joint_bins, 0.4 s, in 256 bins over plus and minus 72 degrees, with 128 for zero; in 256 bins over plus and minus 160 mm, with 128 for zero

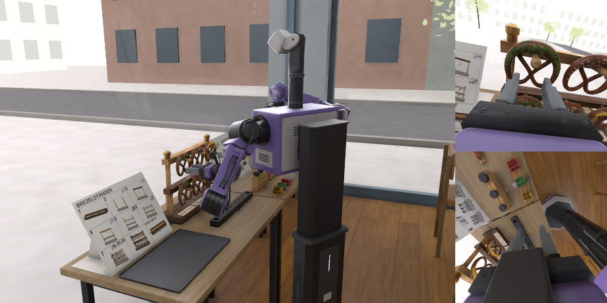R joints 80 61 118 118 40 142 -107, 432 -239 373, 0 0 -100, -95 -32 0, 35. L joints 165 142 -32 134 -93 95 53, 445 282 251, 85 52 -5, 52 -85 0, 47. Torso joints 825. Base. Camera -1174 1157 792, 81 -54 -24, -56 -83 -1

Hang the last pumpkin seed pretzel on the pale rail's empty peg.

128 128 128 128 128 128 128 94 118 131 111 133 99 142 124 127 128 128 128 128
